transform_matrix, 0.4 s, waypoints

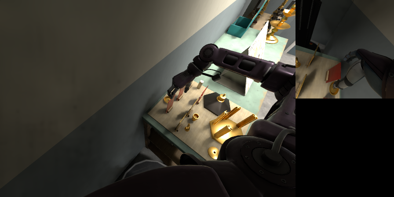R 388 -262 174, -1 2 -100, -8 100 2, 66, tips 13 0 104, 20 79 105, 5 78 105, -8 33 55, -18 33 50. Base. Head -18 56. Camera 118 -25 624, 53 -17 -83, -31 -95 0
matrix: -0.997 -0.075 -0.008 0.388 -0.076 0.997 0.015 -0.262 0.007 0.016 -1.000 0.174; gripper: 0.066; thumb: 0.013 0.000 0.104; index: 0.020 0.079 0.105; middle: 0.005 0.078 0.105; ring: -0.008 0.033 0.055; little: -0.018 0.033 0.050
base: 0.000 0.000 0.000
head: -0.313 0.979

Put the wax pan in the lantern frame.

matrix: -0.948 -0.317 0.017 0.441 -0.317 0.948 0.009 -0.254 -0.019 0.003 -1.000 0.109; index: 0.021 0.078 0.105; little: -0.018 0.032 0.049
head: -0.311 0.979
